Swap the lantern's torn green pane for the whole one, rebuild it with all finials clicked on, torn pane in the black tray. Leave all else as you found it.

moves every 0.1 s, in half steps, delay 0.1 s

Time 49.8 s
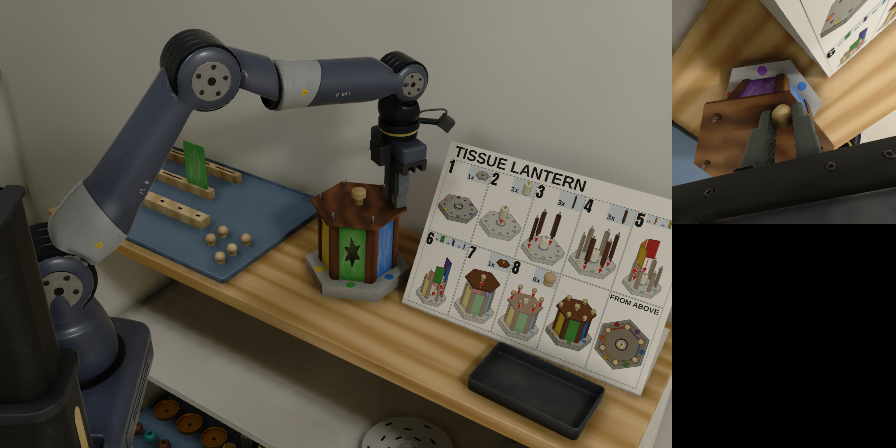C532 R527669542500600500548500412019e453593505

R492470499500496500500
R463464505500492500500
R432466509500488500500
R407478514500486500500
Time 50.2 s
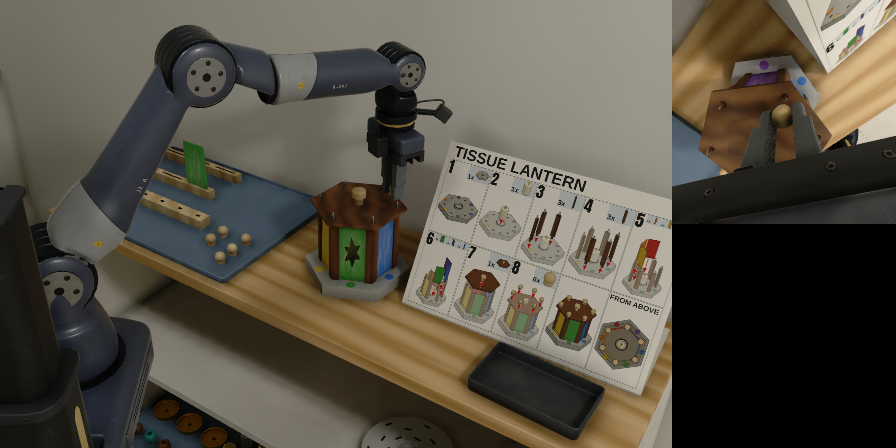C532 R522663543500600500551500414019e447587504

R394492514499486502500
R392498515499488502500
R392498515500488500500
R390500515502486501500
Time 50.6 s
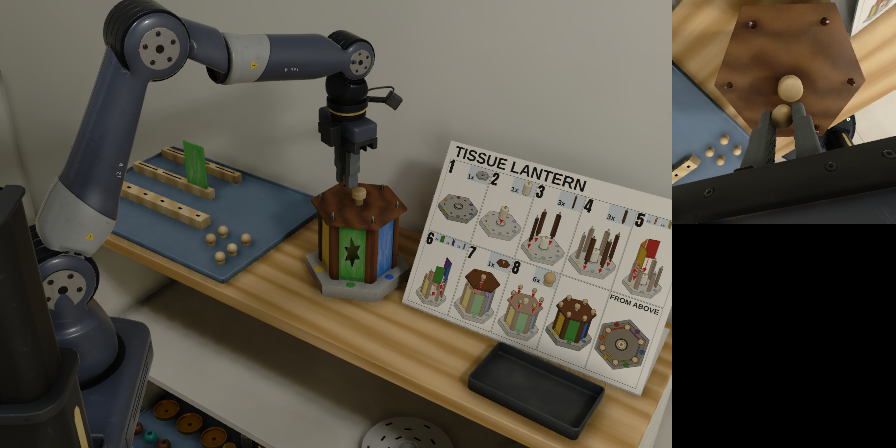C532 R500661547500600499560499420019e431578500

R392506515501486503500
R396518517499486502500
R398532515500486500500
R405548513502488501500
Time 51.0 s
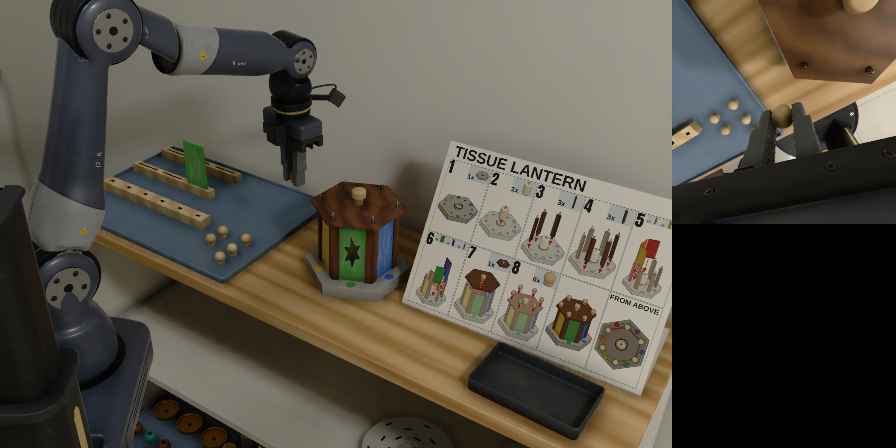C532 R477664550500600499568499427019e418573497

R412560513501488503500
R413566514499486502500
R413566514500486500500
R416566513502488501500
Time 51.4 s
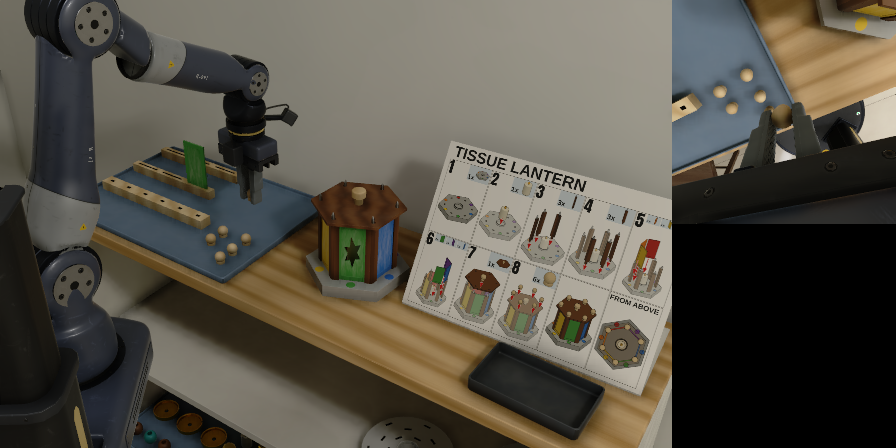C532 R457678553500600499575499434019e413572498

R416566513502488501500
R416566513500486500500
R418568511499486502500
R443572509501490503500
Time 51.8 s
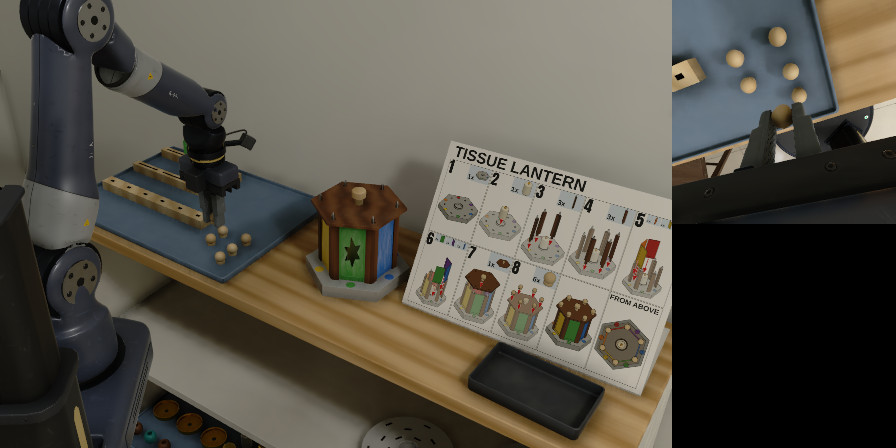C532 R441690556501600500580499440019e412573503

R469572505
R487556502
R498534499500500500511
R501516498
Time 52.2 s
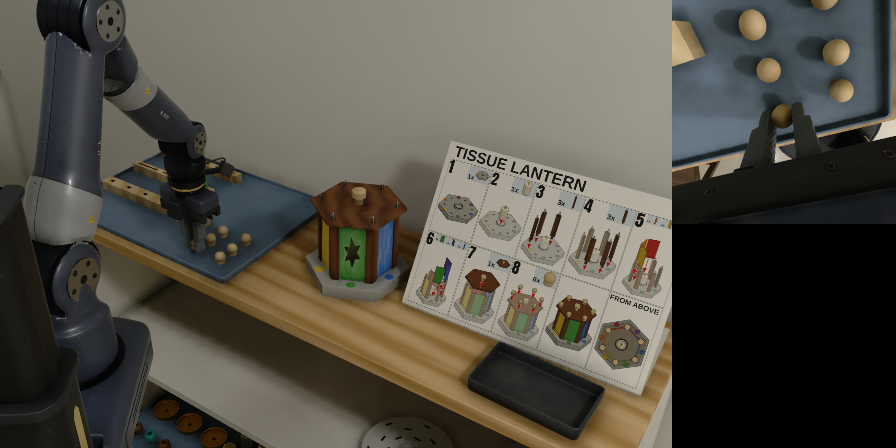C532 R432706557500600500583500444019e414578514

hold
R500500500
hold
hold
hold
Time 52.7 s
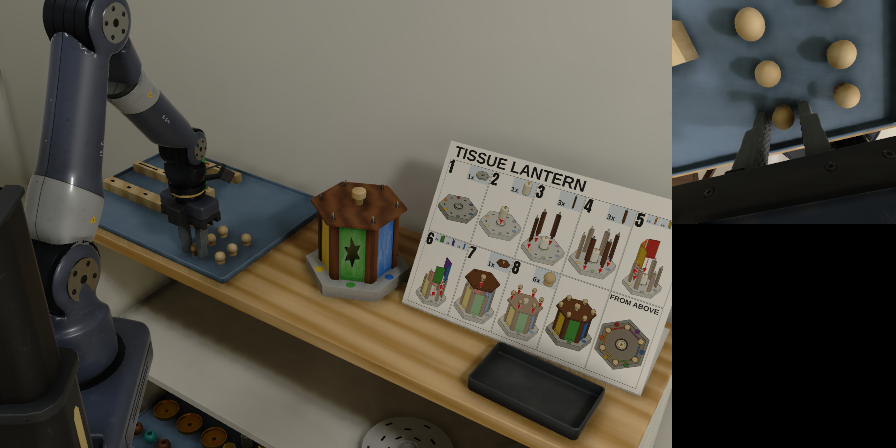C532 R432707557500600500583500444030e414578514

R500484500
R504464499500500500515
R520442496
R540426492
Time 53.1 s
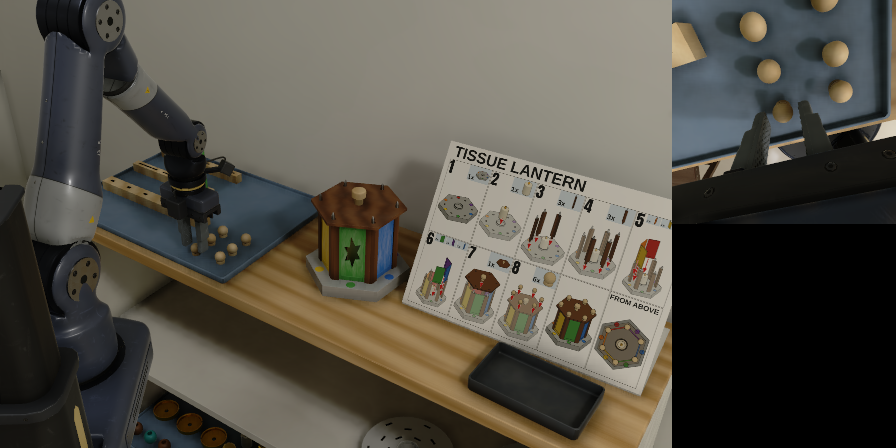C532 R433702557500600500583500444036e413576512

R561422488
R575424489
R582428489
R582430489
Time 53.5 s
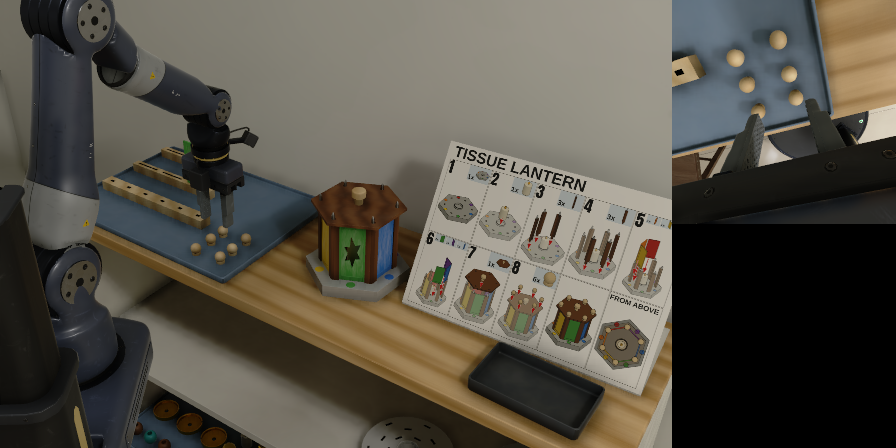C532 R447686555500600500583500444045e412573501

R584430487
R584430487
R582432487
R584438487
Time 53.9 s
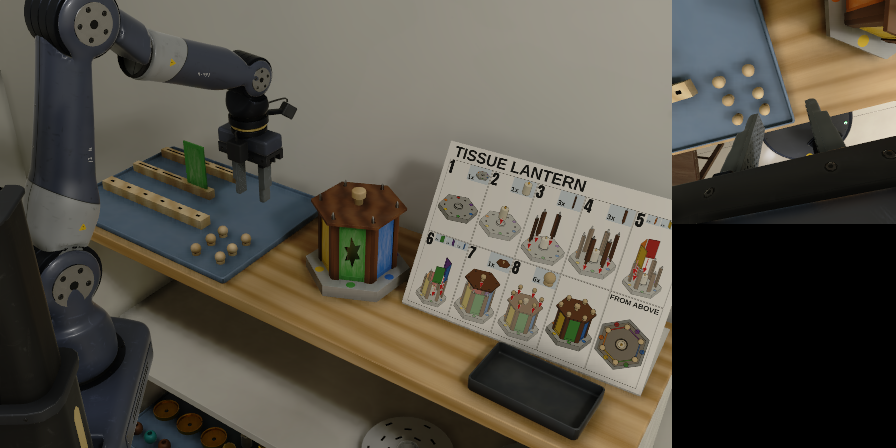C532 R467668552499600500583501444045e416572496

R593448486
R599462486
R602478485
R604492485
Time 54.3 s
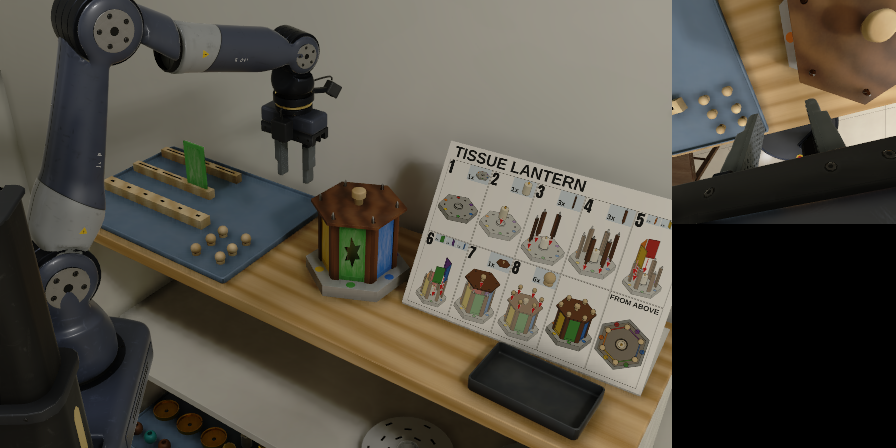C532 R488660549499600500583501444045e426575499

R602498485
R593500486
R571500489
R544500493
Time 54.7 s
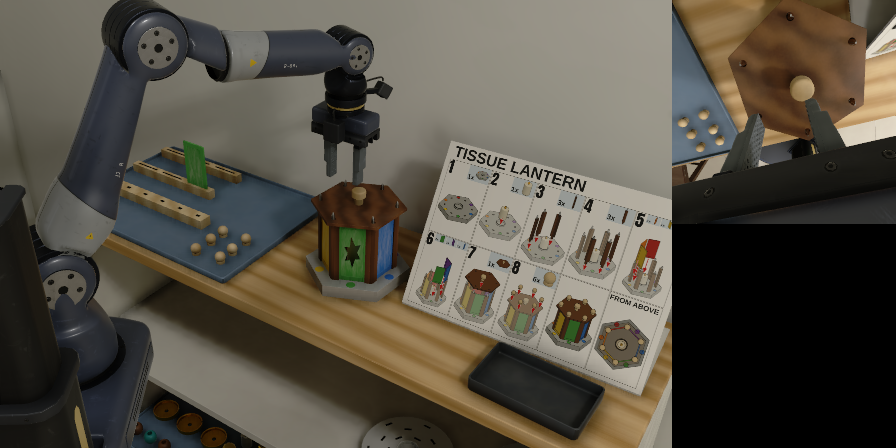C532 R508660546499600500583501444045e439582503

R520498498
hold
hold
R498500499
R498502499
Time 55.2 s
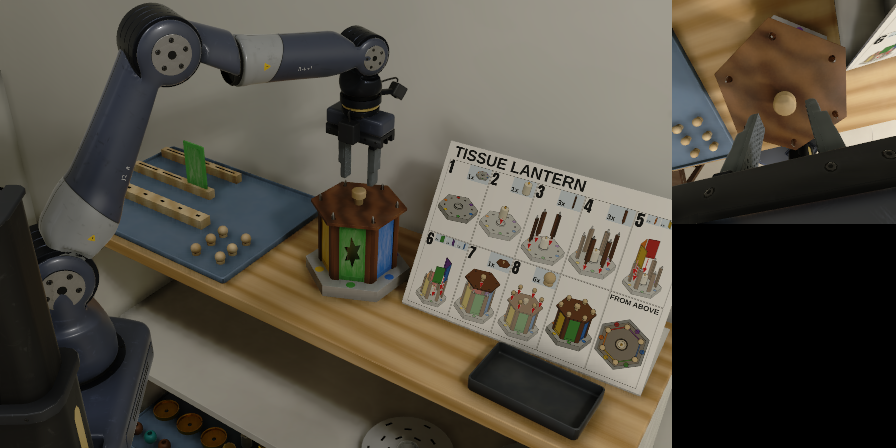C532 R511660546499600500583501444045e441583503

R498508499
R498516499501500498500
R499530497
R501540498
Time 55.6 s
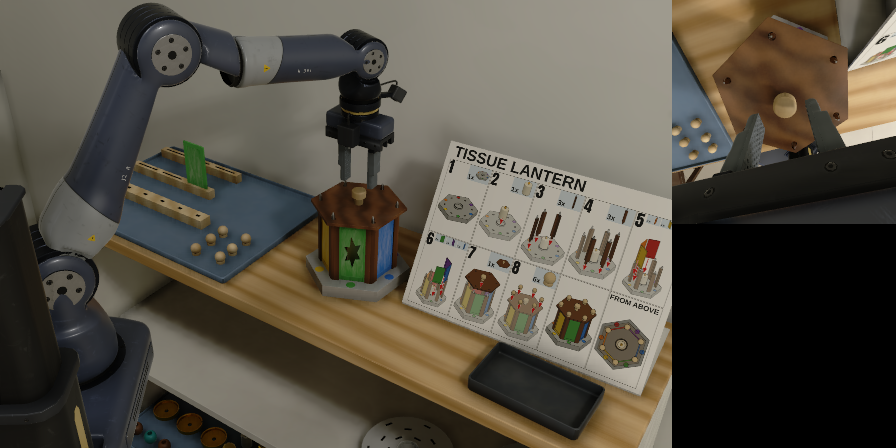C532 R511662546500600500583500444045e441583503

R501538498
R498526499
R498510499
hold
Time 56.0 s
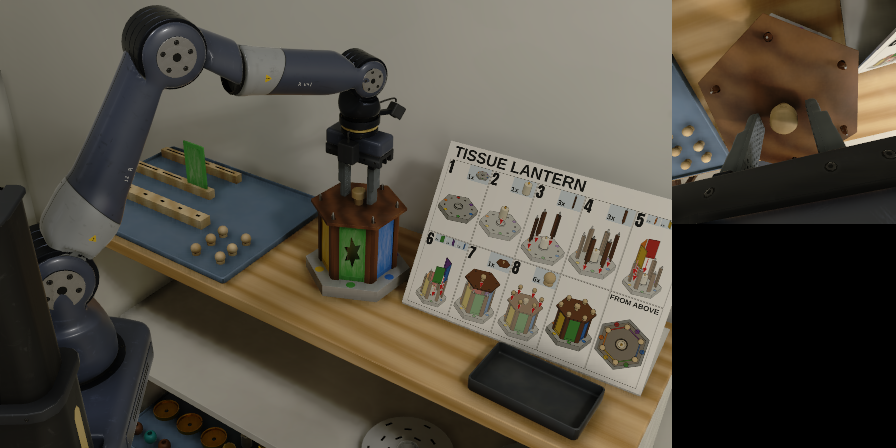C532 R511670546500600500583500444045e442584504

R500498500498502499460
R500498500498502499460
R498500499500500500460
R499498497500500500465
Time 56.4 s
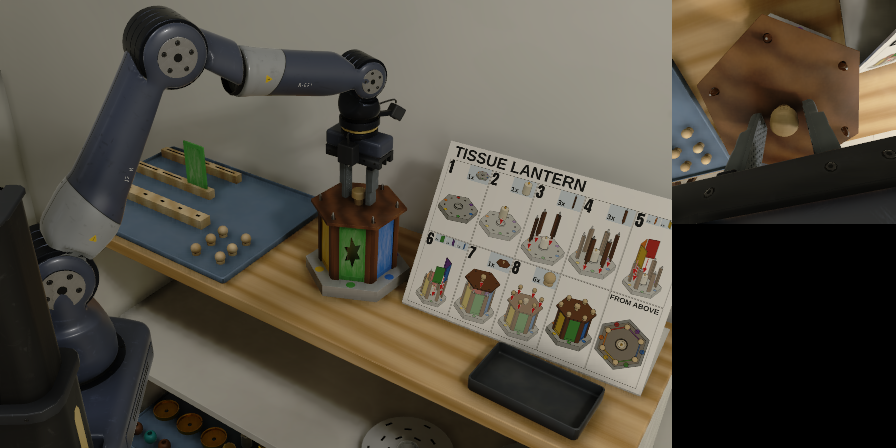C532 R511669546500600499583499444031e442585504

hold
hold
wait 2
R498490499
R498482499
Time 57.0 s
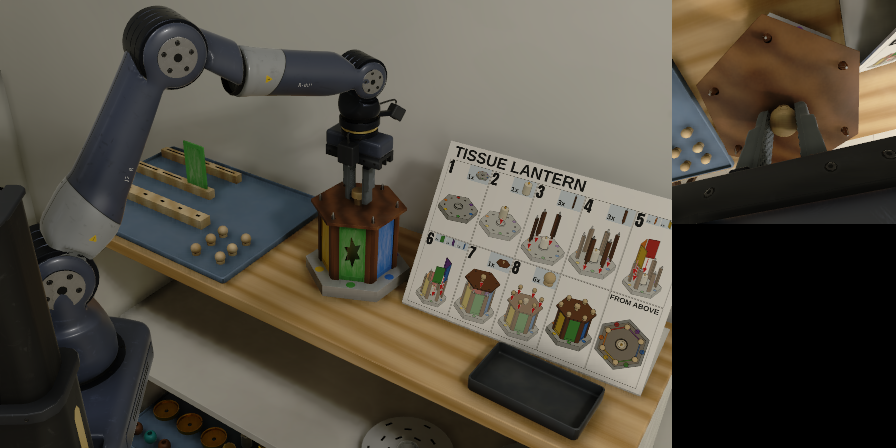C532 R511669545500600499583499444024e442584504

R498472499
R500466500
R498468499
R498476499
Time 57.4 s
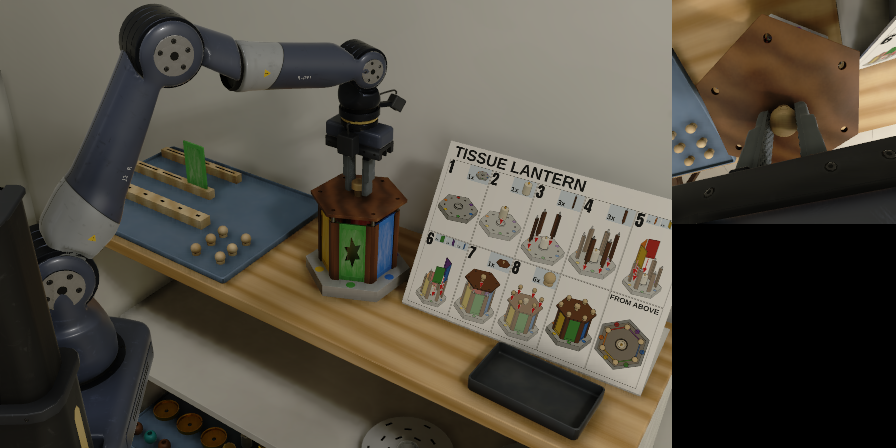C532 R511663546500600499583499444024e441583503

R498486499
hold
hold
R488498511
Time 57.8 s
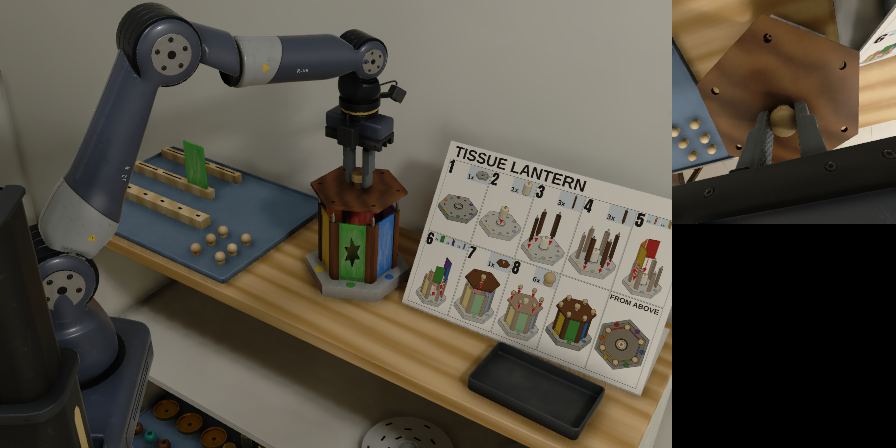C532 R511661546500600499583499444024e440583503

R475498524
R455498546
R439498564
R430498574502498501500
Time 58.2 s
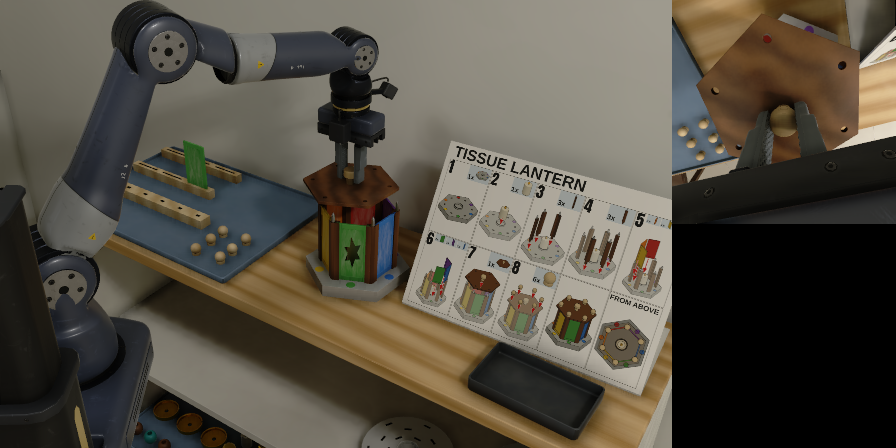C532 R504661553500600499583499444024e436582506

R424498578
R424500578
R427502577
R427514575
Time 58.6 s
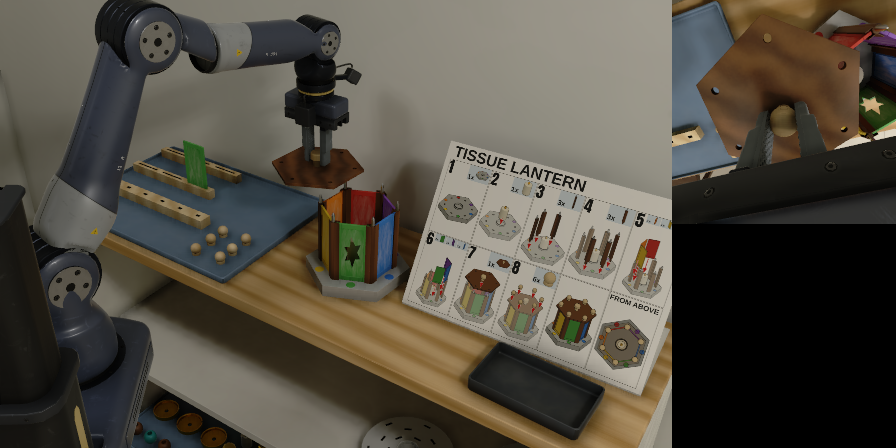C532 R490661568500600499583499444024e432582511

R430532572
R439554564
R445568558
R450578551
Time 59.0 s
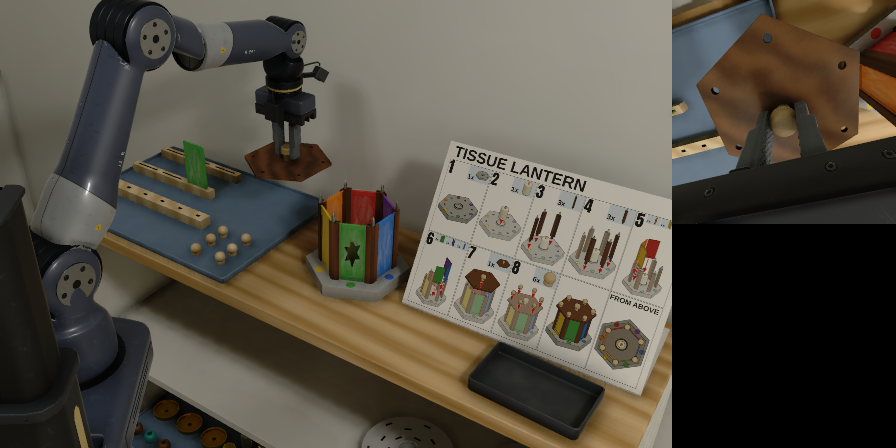C532 R474670585500600499583499444024e428586521

R452582550502500501500
R455584548
R459582543
R469582530
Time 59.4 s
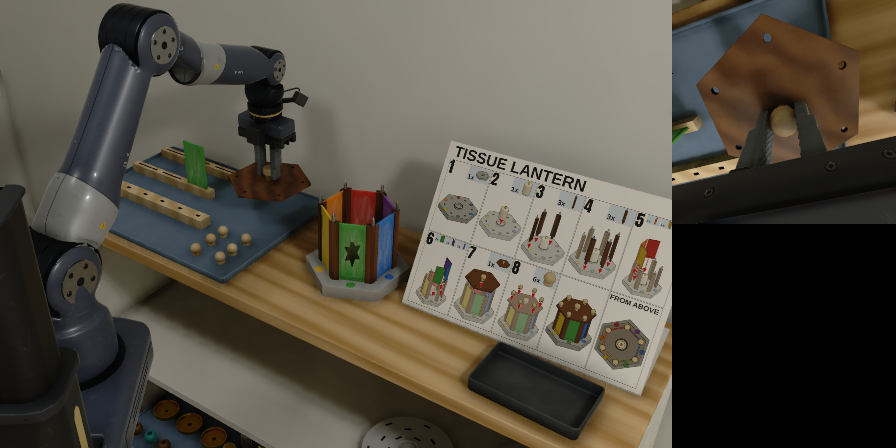C532 R464688596500600499583500444024e427593532

R484574516
R494556506
R498534499500500500516
R499514497
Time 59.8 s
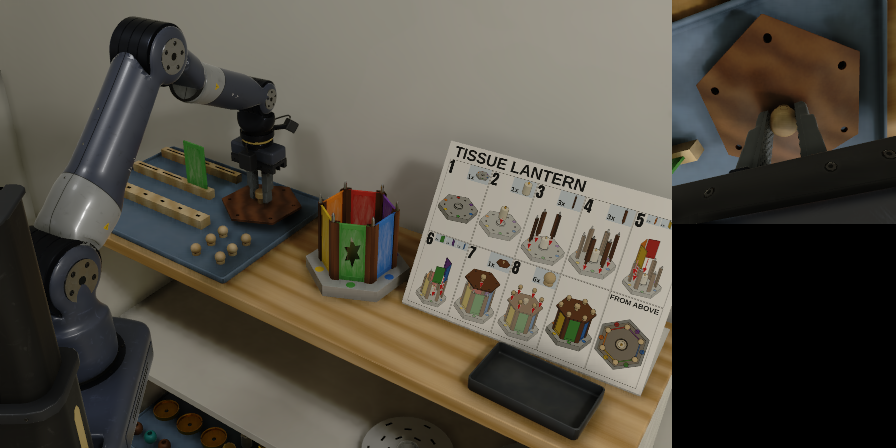C532 R461702600500600500583500444024e428598537

hold
hold
hold
hold
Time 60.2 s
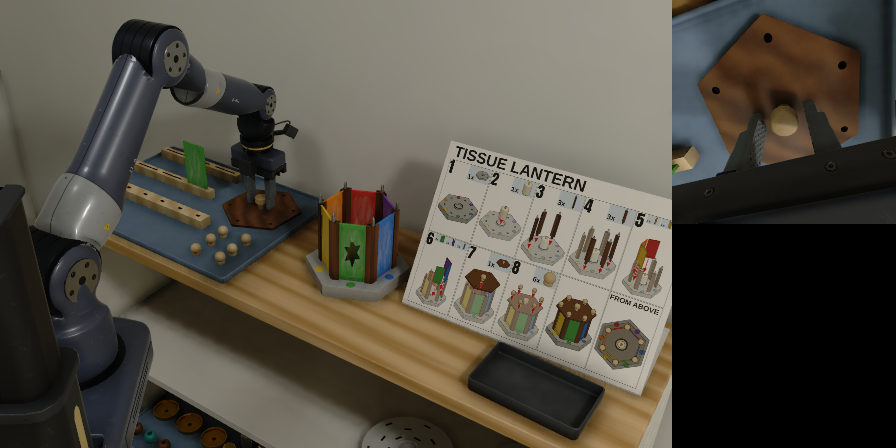C532 R461704600500600500583500444040e429599537

R501486498502504501500
R501470496502510501491
R507450485500516500500
R517436474500522500500
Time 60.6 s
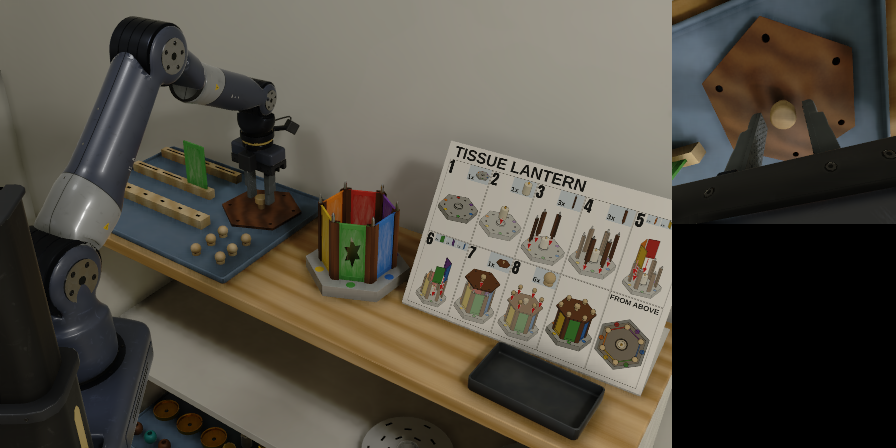C532 R461698599500600500579500439031e428596535

R528434459500528500500
R537438445500530500500
R542438436500532500500
R544438435500532500500
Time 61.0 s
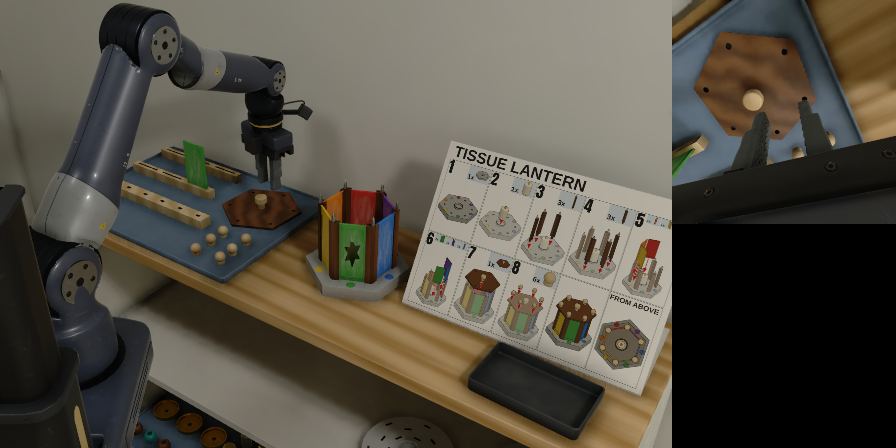C532 R468686590500600500566500425031e428590527

R545436433500532500500
R546436431500534500500
R545440433497534501500
R548446431497532501500
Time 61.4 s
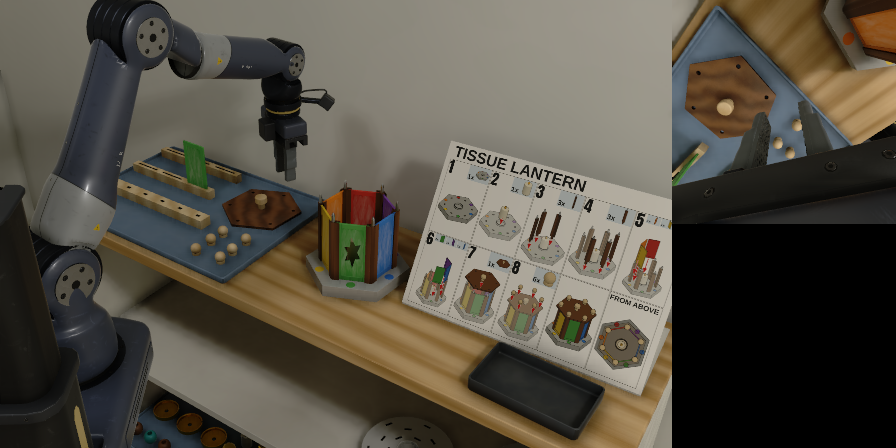C532 R479671573500600500542500409031e428581513

R551456428500532500500
R552468424500532500500
R556482419498532499500
R556494417498532499500
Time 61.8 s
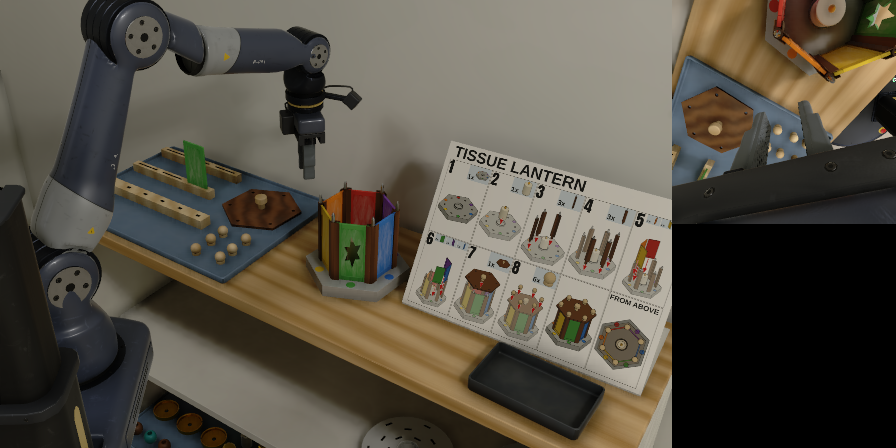C532 R490664557500600500519500402031e430579505

R557498415500532500500
R557498415500532500500
R556498419499532497500
R551500428499528497500
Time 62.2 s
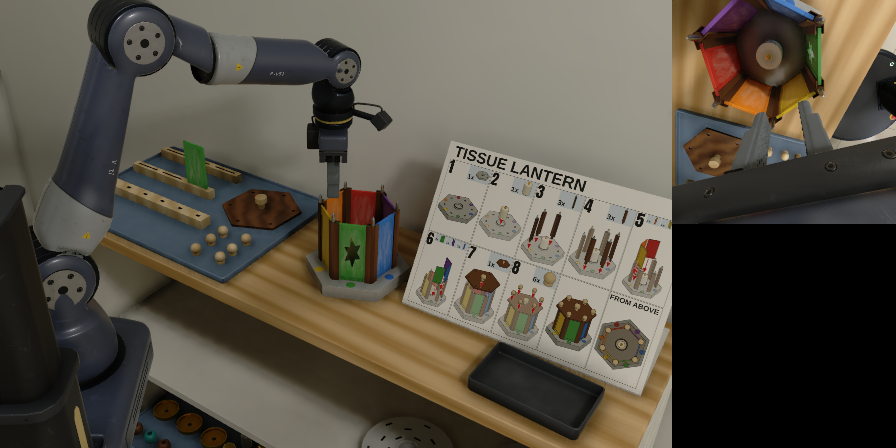C532 R503664539500600500494500400031e434578498

R536500447500520500500
R524500466500512500500
R509498484498506499500
hold
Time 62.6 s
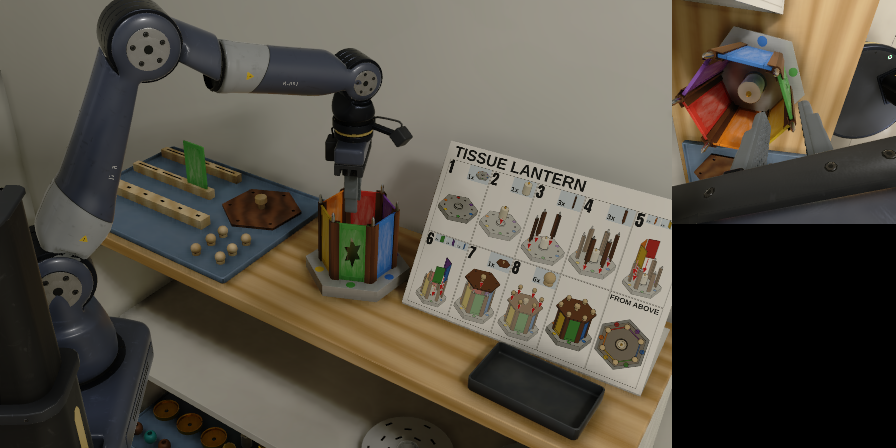C532 R508664531500600500483500401031e436579496

hold
hold
R500514500
R499530502
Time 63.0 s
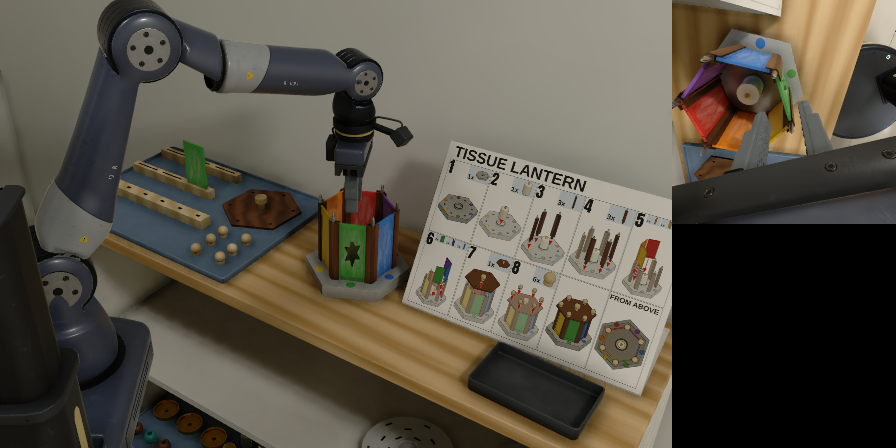C532 R508664531500600500483500401031e436579496

R497548501500502500500
R497558501
R498552499
R498538499
